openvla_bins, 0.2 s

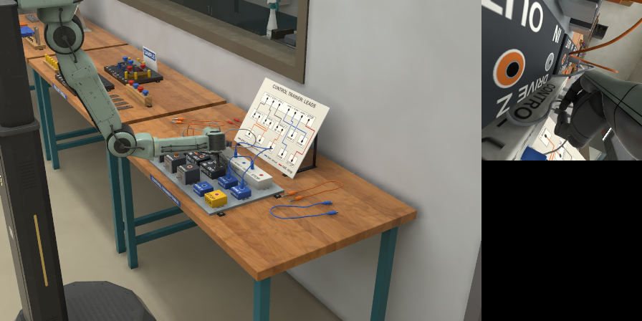R -66 -72 2421, 55 2 83, -81 -23 54, 0, tips 20 44 129, 25 67 132, 8 54 76, -13 52 67. Base. Camera 1078, 1 -90 -44

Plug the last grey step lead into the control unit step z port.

128 128 128 128 128 128 0 128 129 128 128 128 128 128 128 128 128 128 128 128 128 128
